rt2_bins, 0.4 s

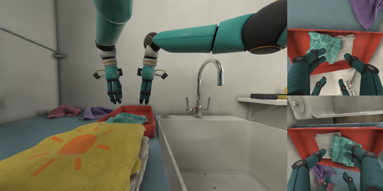R 642 -31 125, 27 13 -96, -96 9 -26, 46, tips 0 -32 146, 12 31 146, -12 31 147. L 653 90 126, 24 -16 -96, 97 -6 25, 46, tips 0 32 145, 12 -31 146, -12 -31 146. Base. Head -3 3. Camera 194 -5 161, 100 -5 -5, -5 -100 0

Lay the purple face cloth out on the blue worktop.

0 128 128 128 128 128 128 162 128 128 128 128 128 128 128 128 128 131 132 130 133 124 117 162 128 128 128 128 128 128 128 128 128 128 128 128 128 128
